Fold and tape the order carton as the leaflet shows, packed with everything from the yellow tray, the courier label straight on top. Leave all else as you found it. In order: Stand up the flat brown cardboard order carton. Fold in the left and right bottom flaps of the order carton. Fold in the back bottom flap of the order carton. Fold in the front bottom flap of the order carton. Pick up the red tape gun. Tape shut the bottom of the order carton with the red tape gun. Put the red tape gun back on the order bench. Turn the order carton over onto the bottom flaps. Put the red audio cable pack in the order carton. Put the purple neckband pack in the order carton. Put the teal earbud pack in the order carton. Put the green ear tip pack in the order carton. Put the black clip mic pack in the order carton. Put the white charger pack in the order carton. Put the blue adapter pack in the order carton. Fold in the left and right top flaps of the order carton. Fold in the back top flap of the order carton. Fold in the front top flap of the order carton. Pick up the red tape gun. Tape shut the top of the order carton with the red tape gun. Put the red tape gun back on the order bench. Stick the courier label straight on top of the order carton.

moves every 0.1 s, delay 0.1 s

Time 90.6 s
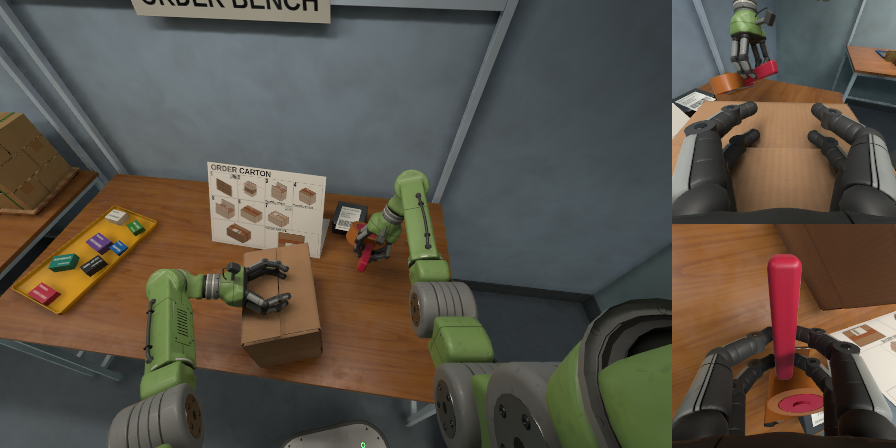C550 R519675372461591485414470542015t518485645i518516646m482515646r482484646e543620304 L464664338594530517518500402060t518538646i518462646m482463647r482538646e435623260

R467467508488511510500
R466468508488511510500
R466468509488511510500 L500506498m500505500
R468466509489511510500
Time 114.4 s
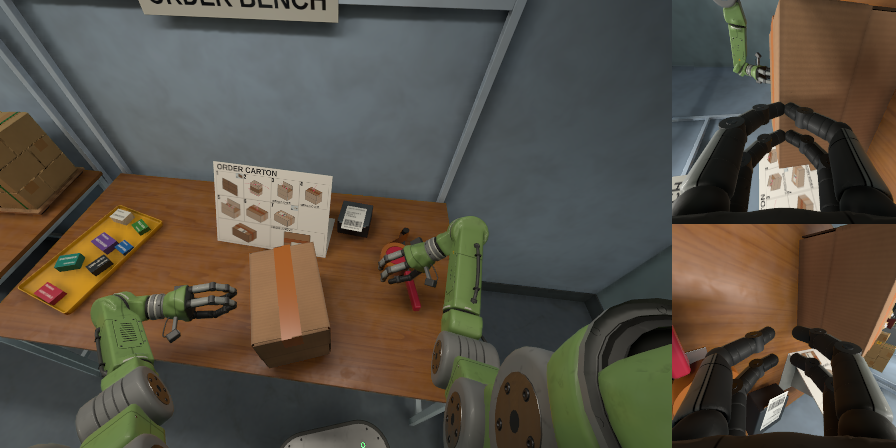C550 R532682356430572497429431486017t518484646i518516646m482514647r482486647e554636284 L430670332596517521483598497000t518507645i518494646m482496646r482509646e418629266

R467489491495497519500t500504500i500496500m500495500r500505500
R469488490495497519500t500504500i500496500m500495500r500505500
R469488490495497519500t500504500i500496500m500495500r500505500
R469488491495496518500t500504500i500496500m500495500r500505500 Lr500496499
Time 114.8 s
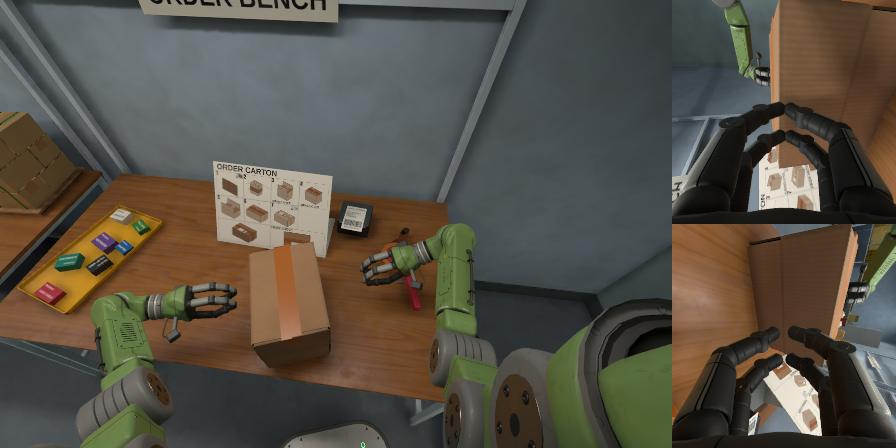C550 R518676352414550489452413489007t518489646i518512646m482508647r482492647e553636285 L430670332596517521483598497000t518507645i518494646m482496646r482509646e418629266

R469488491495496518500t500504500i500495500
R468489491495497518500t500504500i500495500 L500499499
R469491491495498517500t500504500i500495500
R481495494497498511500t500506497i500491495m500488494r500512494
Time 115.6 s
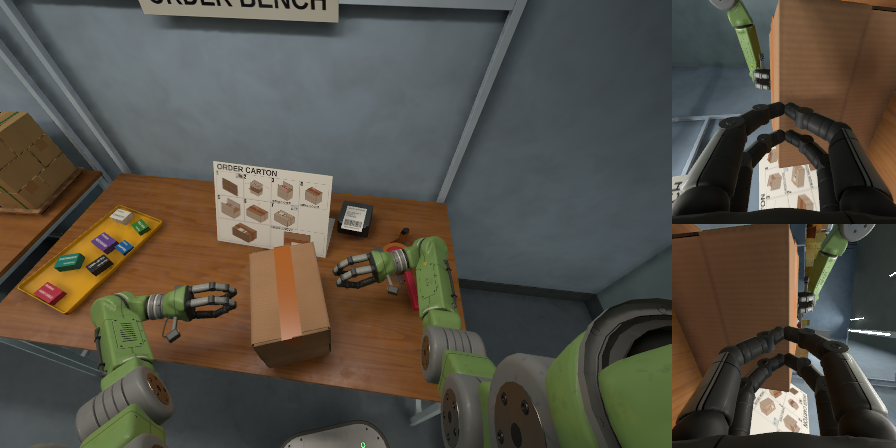C550 R500670348404517479483401496000t518495646i518506646m482505647r482495647e549636288 L430670332596517521483598497000t518507645i518494646m482495646r482508646e418629266

Ri500497499m500495498
R501504499e500505500 L500504499e499505501
R501511499m500494497e500513500 L500511499e499513501
R500519499m500494497r500505497e500521500 L501519499e500521501
R500524499m500495497e500523501 L501524499e499524502
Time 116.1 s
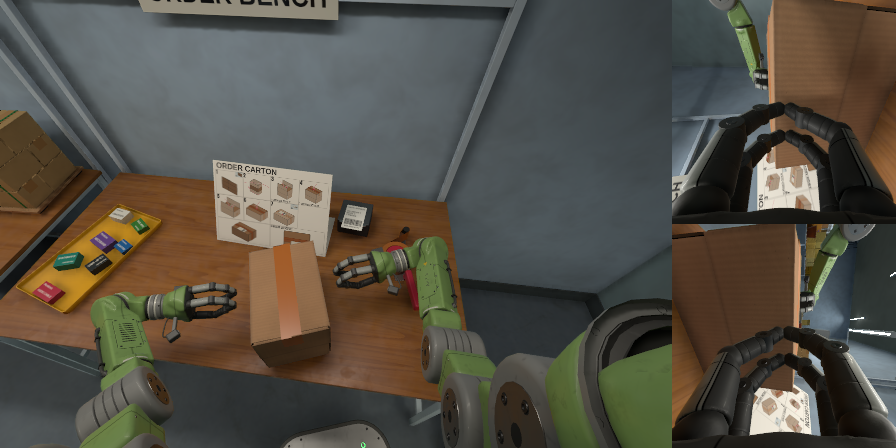C550 R500670348404517480483401496000t518493646i518506646m482506647r482494647e549636288 L430670332596517521483598497000t518507645i518494646m482495646r482508646e418629266

R501528499e500523503 L500528499e498524503
R501528499r500505498e500523503 L500527499e498524503
R500523499e500522501 L501523499e499523501
R500519499e500521501 L501520499e500522501
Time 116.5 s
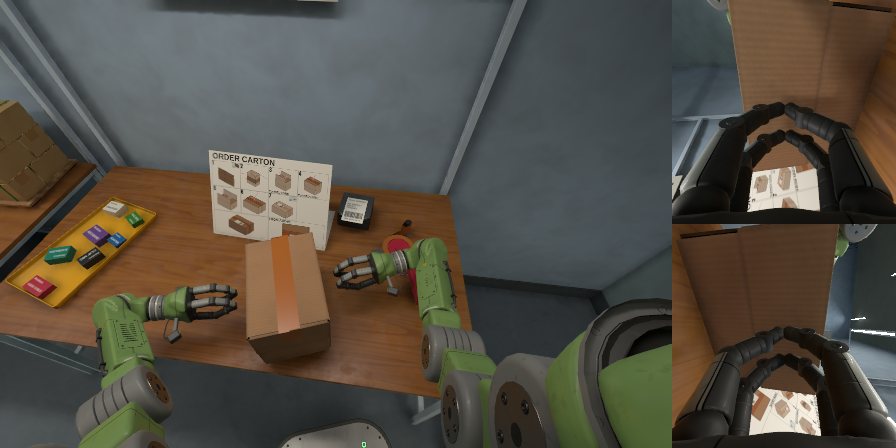C550 R500672347404517479483401496000t518493646i518506646m482506646r482494646e549636288 L430672332596517521483598497000t518507645i518494646m482495646r482508646e417629267

R501516499e500521500 L500515499e501521500
R501509499e500516499 L500508499e501515499
Rr500504498
Rm500496498 Li500504498
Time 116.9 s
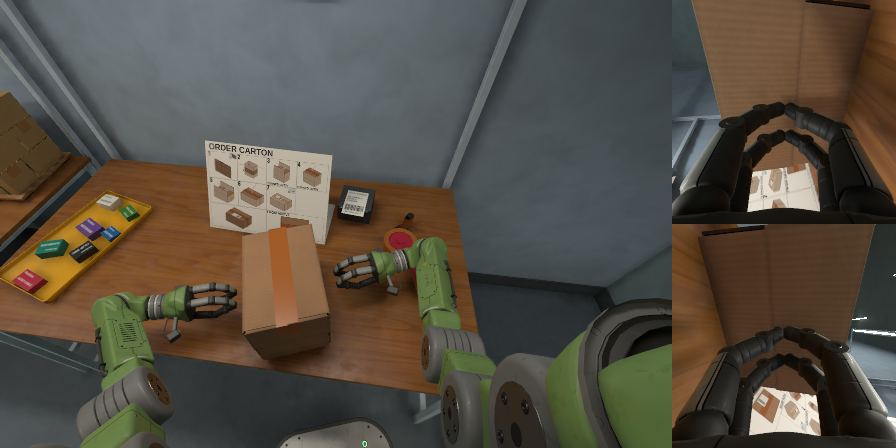C550 R500670347404517480483401496000t518493646i518506646m482506646r482494646e549636287 L430670332596517521483598497000t518507645i518494646m482495646r482508646e418630266

hold
hold
R498500499 L503500499
R488500497t500502499 L512501502500501500500
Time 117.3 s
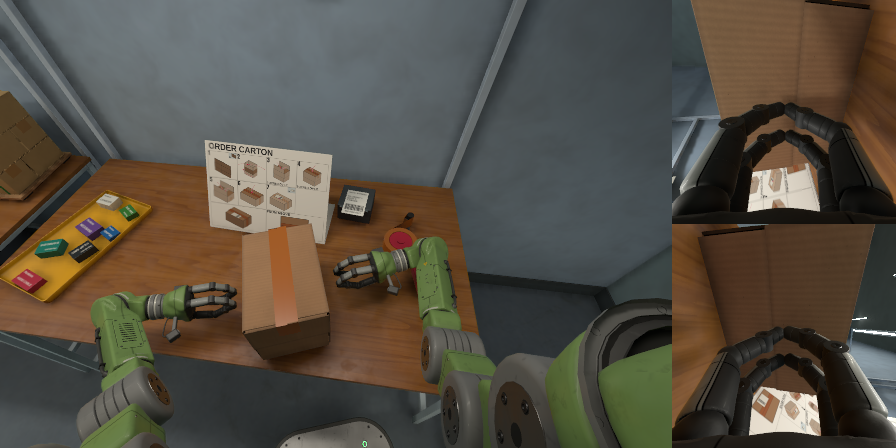C550 R500670348404517480483401496000t518493646i518506646m482506646r482494646e549636288 L430670332596517521483598497000t518507645i518494646m482495646r482508646e418630266

R479501494 L521502505499501500500
R481501494500501500500 L520501505i500503499
R488500496 L513500502500500500500
R493499497 L508499501
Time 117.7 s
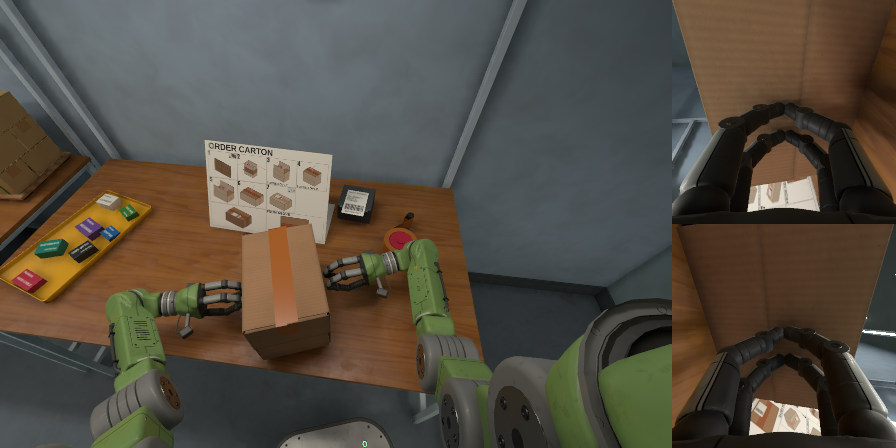C550 R493671346404517480483402496000t518493646i518506646m482507646r482494646e547638285 L438671334596518520483598496000t518507645i518494646m482495646r482508646e422631266

R495498498 L506499500
R497494499m500496498 L504495500
R498490499499500500500i500498499r500504498 L504489499499500499500r500497498
R498482498492500500500r500504498 L503481499493500497500
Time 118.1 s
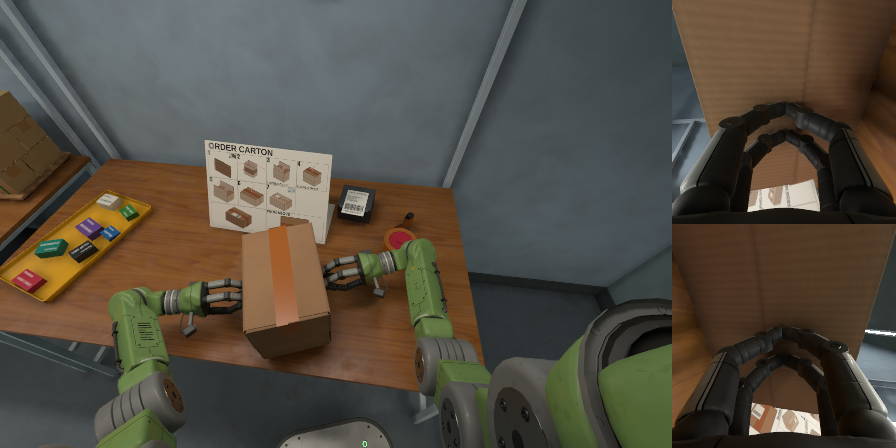C550 R491669346404517480483402497000t518492646i518505645m482505645r482493646e546638284 L439669335596518520483598496000t518507646i518495645m482497645r482509646e423632265

R498476498484500499500m500498499 L503476499486500495500t500497499
R498478498481500499500r500504498 L503478500482500493500t500498499
R499483498481501499500i500499500 L503483500482500493500i500501500r500496499
R499485498480501499500t500502499 L503485500482500493500
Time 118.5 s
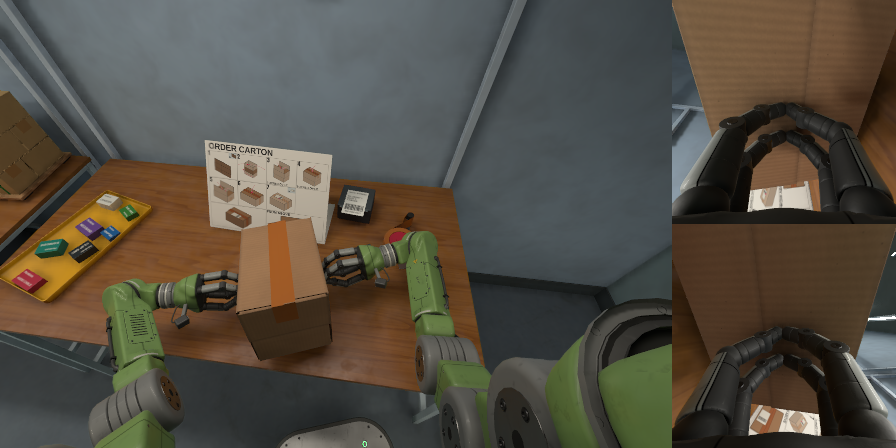C550 R491661346404514477481403518000t518492646i518505645m482505645r482493646e546637284 L439661335598514517490597476000t518508646i518496645m482497645r482510646e423629266

R498486498480501499500t500512493i500485492m500484491r500518490 L503486500481499493500
R498487499481501499500t500522487i500472482m500470481r500532479 L504487499481499493500
R499489498481501499500t500527483i500466475m500464474r500538473 L504488499482499494500
R499491498481502499500e500500501 L504491499482499494500e498488504
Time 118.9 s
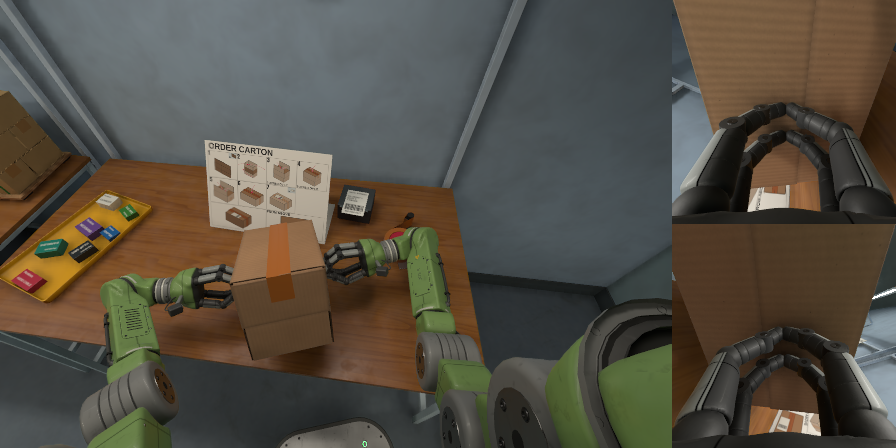C550 R491655346404510475480413545000t518494645i518504644m482504644r482494645e546635285 L439655335598509515499587450000t518508646i518495645m482497645r482509646e422624267

R499493498481502499500t500497502i500503503m500504503r500497502e499502499 L503493499482499493500e498488505
R498495498480502499500t500500502i500501503m500501503r500500502e500502500 L503495499482498493500t500498499m500502499r500497499e498492503
R498497498480502499500i500500502 L504497499481498494500
R498499497481502498500t500506497i500493497m500493497r500509496 L505499499481498494500m500502499r500497499
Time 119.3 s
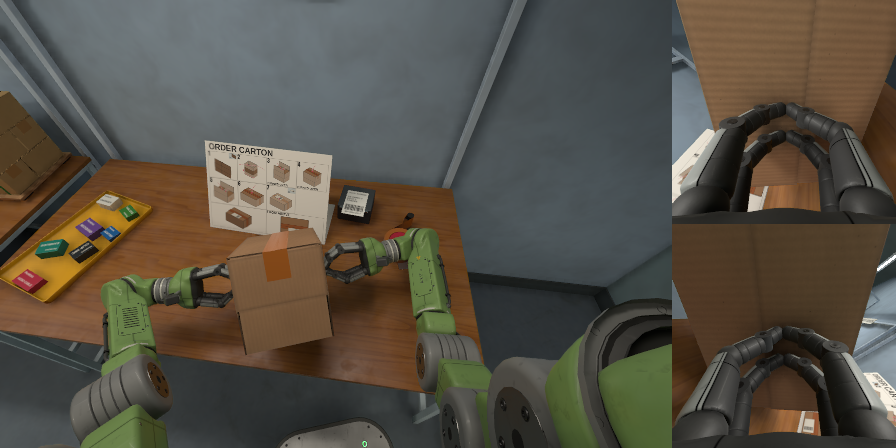C550 R492653345403504476480430569000t518493647i518505646m482505646r482493647e546636285 L439653335599504516508570429000t518508646i518495645m482496645r482509646e421620268

R497501497481503498500t500517490i500477486m500477486r500525485 L505501499482498494500t500487494i500515492m500516492r500482492e502503499
R497502497481503498500t500527483i500465474m500465474r500537473 L505502498482498495500t500477487i500529481m500529480r500469481
R498503497481502498500t500527483i500463473m500463473r500538473 L505502499481498495500t500472483i500535474m500535474r500463475
R498501497480503498500 L504501499481498495500i500536474r500464475
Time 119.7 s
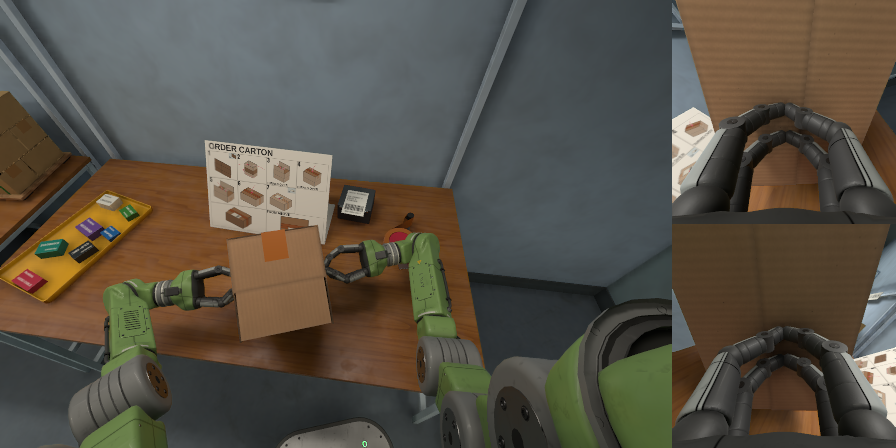C550 R492654345402501479481452586000t518495645i518504645m482504645r482495645e547636284 L440654335598501518515547413000t518505645i518496645m482498644r482508645e421620268

R498500498480503497500 L504500499481498495500t500502502i500499502m500497502r500500502e503503496
R498499498481503497500 L504499499481497495500t500501502r500499502
R498499497481503497500 L504499499482497496500m500498502
R497500496481503497500 L505500498482497496500m500499500r500498500e506504493
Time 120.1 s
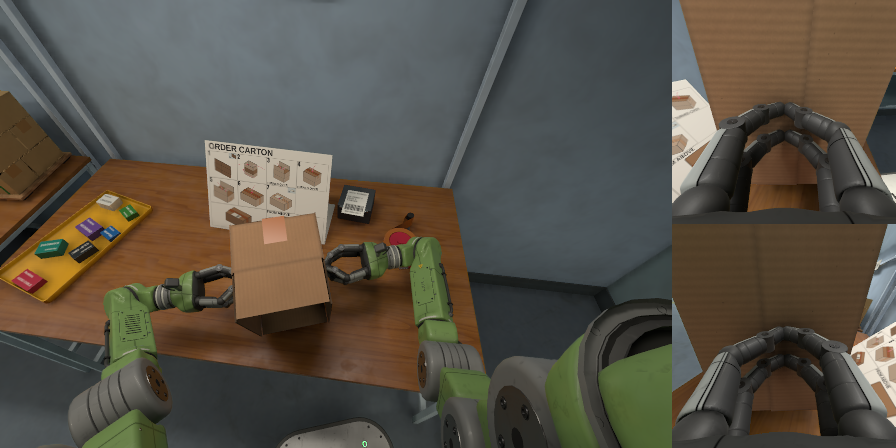C550 R492654345401500483484483597000t518495645i518504645m482504645r482495645e547637281 L440654335598500522521517404000t518506646i518494646m482494646r482507646e421620267

R497500497481503496500 L505500498481497496500t500490495i500517492m500517492r500484492e506506493
R497501497481503496500 L505501499481497496500t500480488i500530481m500531480r500470481
R497501498482503496500 L504501499481498497500t500474483i500539472m500538472r500463473
R498502497482503496500 L504502499481498497500
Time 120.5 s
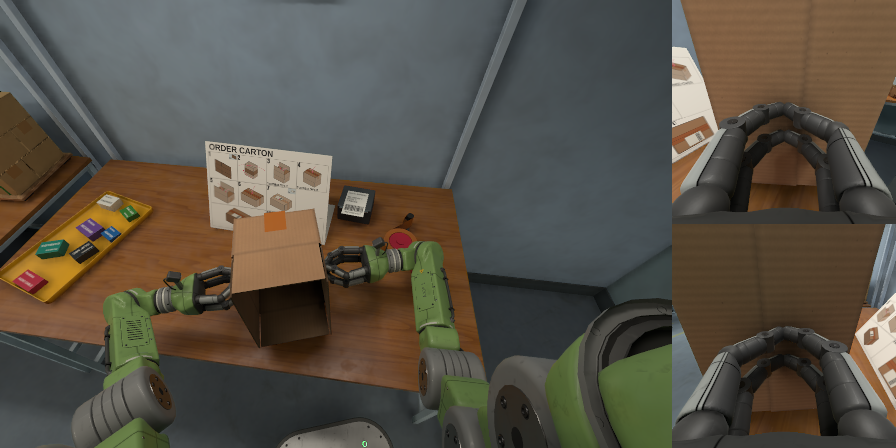C550 R492655345401501487487508599000t518495645i518504645m482504645r482495645e547637279 L440655335597500525525492403000t518504645i518494646m482496646r482506645e423621265

R498501497481503496500 L504502499481497497500i500537473r500464474
R498502498481503496500 L504502499481497497500
R498503498481503495500 L504503499481498497500
R498503498481503495500e499501497 L504504499480498498500e504501496
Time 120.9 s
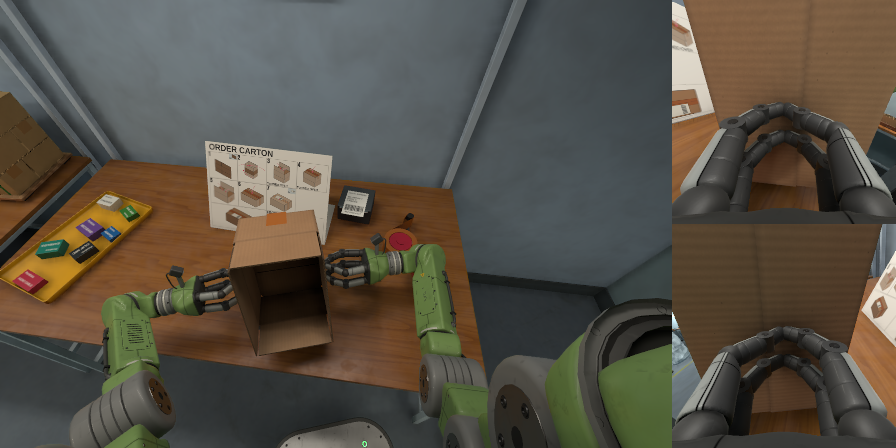C550 R493656345400504491493535593000t518495645i518504645m482504645r482495645e546637276 L440656335596503528528465410000t518504645i518495646m482496645r482505645e424620263

R498504498481502495500 L504504499480498498500e506506494
R498503498482502495500 L504502499481498498500
R498501498482503495500 L504501499481498498500
R499502497482503495500 L504502499481498499500
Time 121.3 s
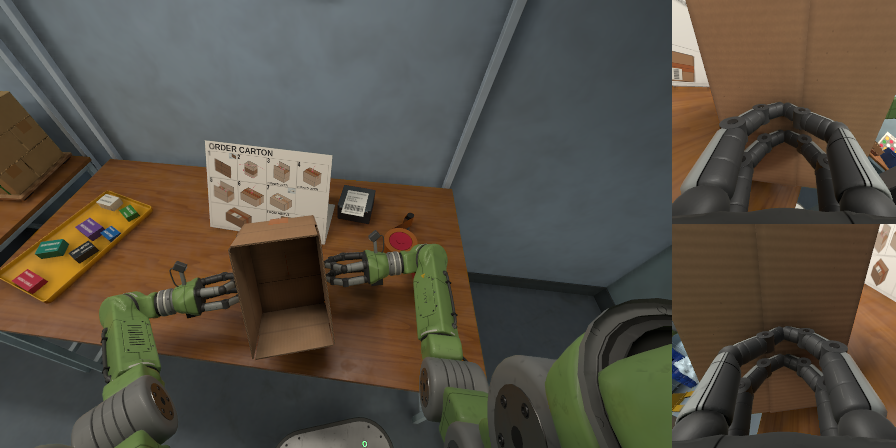C550 R493657345401509493499560580000t518495645i518504645m482504645r482495645e546637274 L440657335595509530529440425000t518503644i518494646m482496646r482505645e425621261

R499503498481502494500 L504504500481498499500t500476485
R498506498481502494500 L503506499480499499500
R498507499482502494500 L503507500480499499500e500501502
R498509499482501494500 L503509500481499499500e501505502
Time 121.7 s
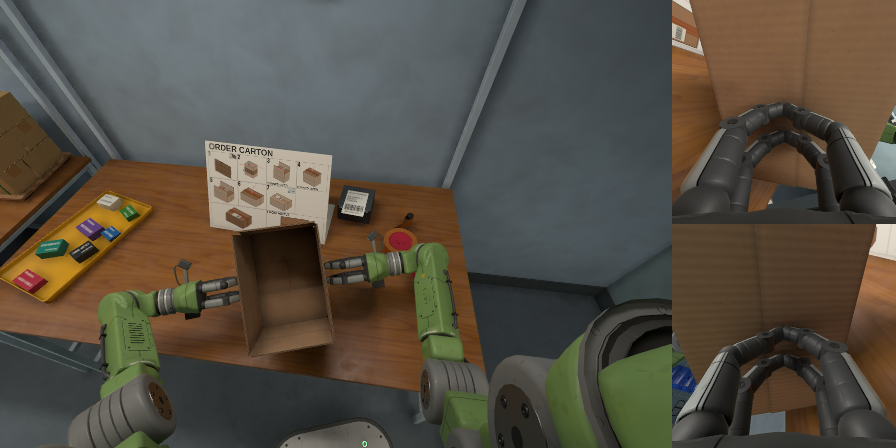C550 R493660345401515493508579561000t518495645i518505645m482504645r482495645e546636274 L440659335595515529529421446000t518503644i518494646m482496646r482505645e425619261

R499511498481501494500 L503511499481499499500
R499511499481501494500 L503512499481499499500
R499513499482501494500 L503513500480499499500e498501507
R499513498482501494500 L503513500480500500500
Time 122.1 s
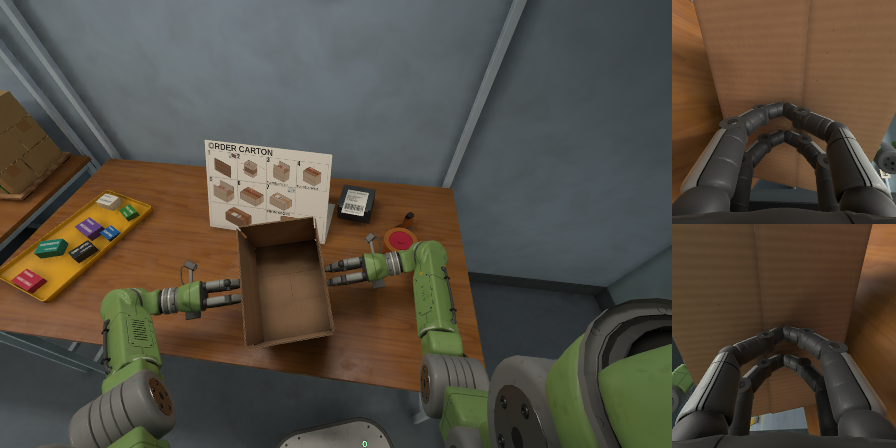C550 R493664345403521490516592537000t518495645i518504645m482504645r482495645e546635275 L441664335594521525528409471000t518503644i518494646m482496645r482506645e425619263

R498514498481501494500 L503514500480500500500
R498518499481500493500e500484518 L503518500481500499500e497509510
R499522499483500494500e500484520 L503522500482500499500e496511510
R499519499490500496500 L503519500488500500500
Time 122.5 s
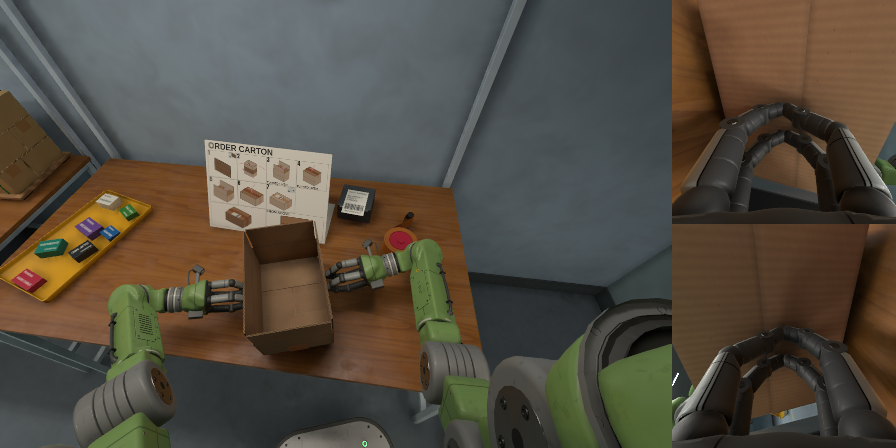C550 R493673345405527484526596508000t518496645i518505645m482504645r482495645e547631282 L441673335595526518527404501000t518503644i518494646m482496646r482505645e422622268

R498514498 L503513499
R498508498 L502508498
R499506498 L503507498
hold
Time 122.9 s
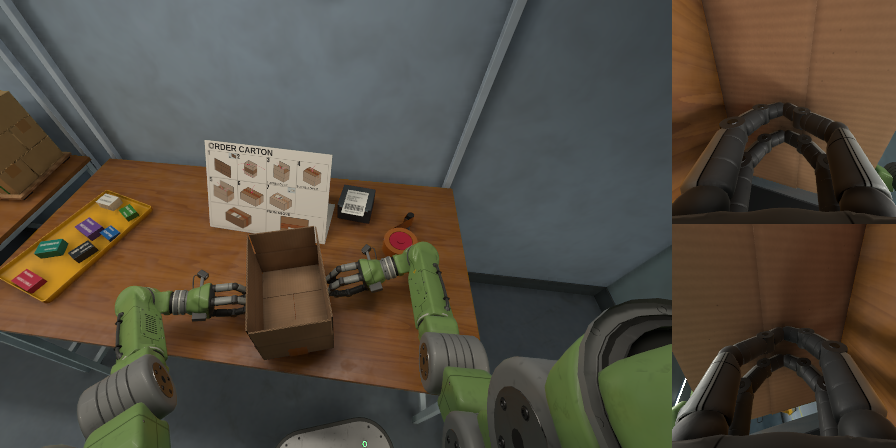C550 R493677345405527483527596506000t518495645i518505645m482504645r482495645e546631283 L441677335595527517527404505000t518503645i518494646m482496645r482505645e421622269

R498502498
hold
hold
R506501500 L495500498
R515498501 L486498496
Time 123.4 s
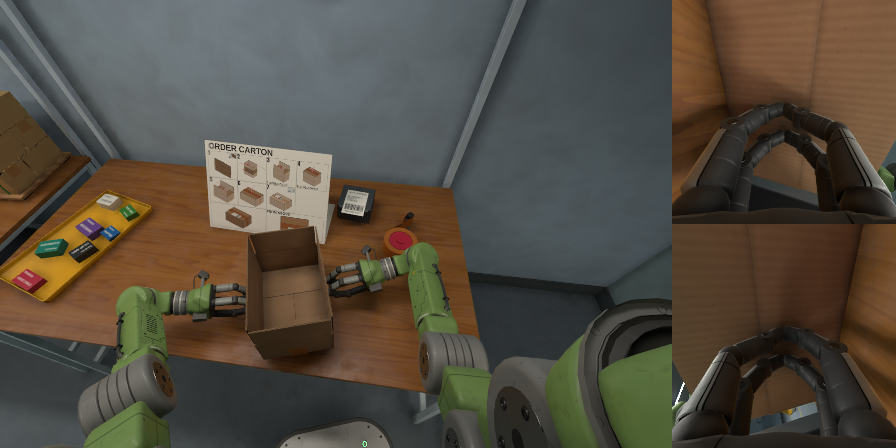C550 R494677345405528483527596506000t518495645i518504645m482504645r482495645e546631284 L441678335595528517527404505000t518504645i518495646m482496645r482506645e421623270

R526486504 L475487495e488496501
R531478505e506495504 L470477493e486492500
R522483502e507494505 L479482494
Re503495505 L493493497
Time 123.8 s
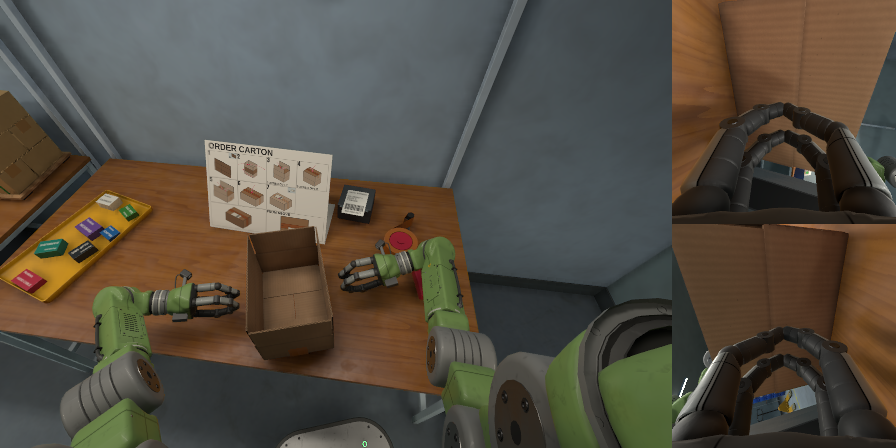C550 R504672346405528484527596505000t518495645i518504645m482504645r482495645e550629285 L430672333594528517527404505000t518504645i518495646m482496645r482506645e417621269

R501499499
hold
Rt500520488i500470480m500471481r500530480 Lt500481488i500530480m500529480r500471481
Rt500513493i500479488m500479488r500521488 Lt500488493i500521488m500521488r500480489
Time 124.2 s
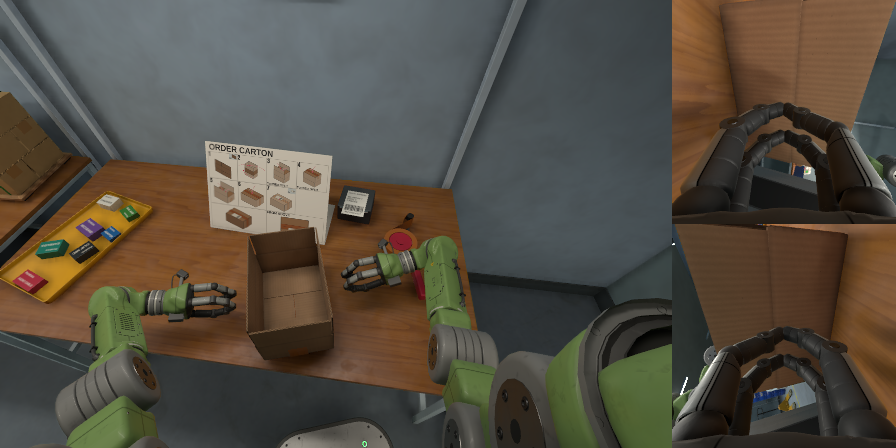C550 R505672346405528483527596505000t518495645i518504645m482504645r482495645e550629286 L429672332595528517527404505000t518504645i518495646m482496646r482506645e415620270

R510499498502501497500t500509494i500484490m500485490r500516490 L496503502502502503500t500495497i500512494m500511494r500490495
R528498497508504493500t500492499i500504498m500504498r500497498 L488512507506507508500t500502500i500502499m500501499r500500499
R541498497512506490500t500476501i500526502m500526501r500475501 L482516508509510512500i500501499
R545498497513506488500t500470501i500534503m500533502r500467502 L479514506510511513500r500499499e487499518
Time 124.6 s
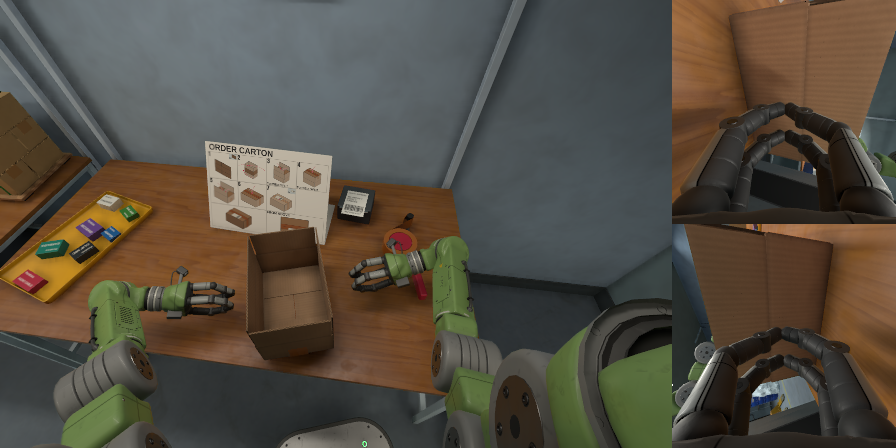C550 R513672346407535489534593511000t518490645i518506644m482507644r482492644e551629283 L426676335593533512534406497000t518507646i518494646m482495646r482508646e413619274

R545498497513506488500t500477501m500527502r500473502 L478511503509512513500
R545498496513506488500t500490500i500514500r500487500 L478508500509512513500
R545498496513505488500i500504499m500504500 L477504498510512512500
R545499496513505488500t500501500r500500499 L477503495510513511500
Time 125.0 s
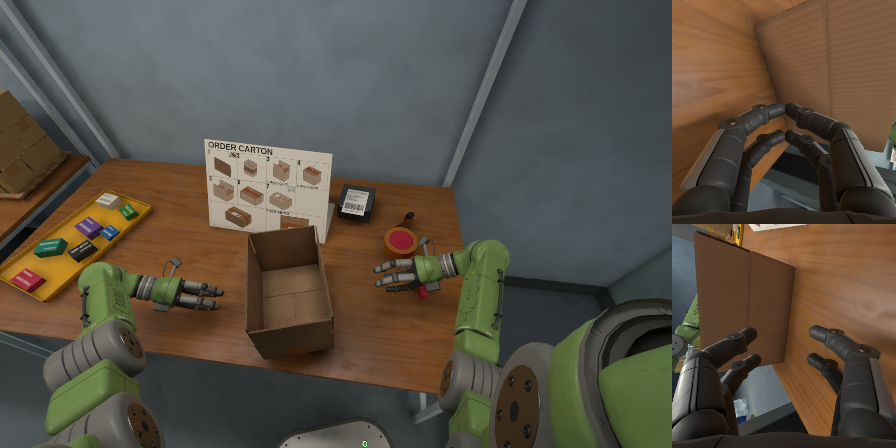C550 R532670345415552506552582524058t518462646i518537647m482537646r482463647e553629273 L416680335587549502548415477000t518507645i518494646m482495646r482508645e408616280

R545499497513505488500r500501500 L476500494509513511500i500503499
R545499497513505488500i500499500m500499500 L476499493509514511500r500497499
R544499497514505488500 L475498492509514510500t500502500i500499500m500499500r500501500
R544500496514505489500 L475497491509514510500t500515502i500485502m500484502r500515502
